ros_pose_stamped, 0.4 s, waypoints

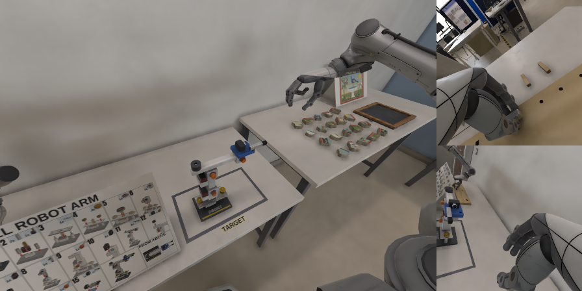R 621 -432 352, -9 25 -96, 50 85 18, 38, tips 14 23 134, 25 78 135, 7 77 136, -11 43 72. L 436 621 39, -5 -1 -100, 96 27 -5, 13, tips 16 -35 135, 26 -63 136, 7 -65 135, -11 -43 71. Base. Camera 137 -18 631, 74 -15 -66, -20 -98 0
right_pose: {position: {x: 0.6210, y: -0.4318, z: 0.3515}, orientation: {x: -0.249, y: -0.959, z: -0.113, w: 0.078}}
right_gripper: {position: 0.0379}
right_thumb: {thumb_x: 0.0141, thumb_y: 0.0234, thumb_z: 0.1338}
right_index: {index_x: 0.0255, index_y: 0.0777, index_z: 0.1353}
right_middle: {middle_x: 0.0070, middle_y: 0.0774, middle_z: 0.1355}
right_ring: {ring_x: -0.0106, ring_y: 0.0430, ring_z: 0.0716}
left_pose: {position: {x: 0.4355, y: 0.6213, z: 0.0392}, orientation: {x: -0.605, y: -0.796, z: 0.017, w: 0.017}}
left_gripper: {position: 0.0129}
left_thumb: {thumb_x: 0.0160, thumb_y: -0.0351, thumb_z: 0.1346}
left_index: {index_x: 0.0261, index_y: -0.0633, index_z: 0.1358}
left_middle: {middle_x: 0.0072, middle_y: -0.0652, middle_z: 0.1350}
left_ring: {ring_x: -0.0106, ring_y: -0.0433, ring_z: 0.0710}
base: {forward: 0.0000, left: 0.0000, turn_left: 0.000}

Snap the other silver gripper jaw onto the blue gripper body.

right_pose: {position: {x: 0.6213, y: -0.4312, z: 0.3516}, orientation: {x: -0.250, y: -0.959, z: -0.111, w: 0.076}}
right_gripper: {position: 0.0378}
right_thumb: {thumb_x: 0.0139, thumb_y: 0.0223, thumb_z: 0.1338}
right_middle: {middle_x: 0.0070, middle_y: 0.0782, middle_z: 0.1355}
right_ring: {ring_x: -0.0106, ring_y: 0.0430, ring_z: 0.0708}
left_pose: {position: {x: 0.4350, y: 0.6214, z: 0.0380}, orientation: {x: -0.608, y: -0.793, z: 0.022, w: 0.015}}
left_gripper: {position: 0.0000}
left_thumb: {thumb_x: 0.0166, thumb_y: -0.0406, thumb_z: 0.1336}
left_index: {index_x: 0.0253, index_y: -0.0583, index_z: 0.1356}
left_middle: {middle_x: 0.0072, middle_y: -0.0594, middle_z: 0.1357}
left_ring: {ring_x: -0.0107, ring_y: -0.0442, ring_z: 0.0699}
base: {forward: -0.0004, left: 0.0000, turn_left: 0.000}
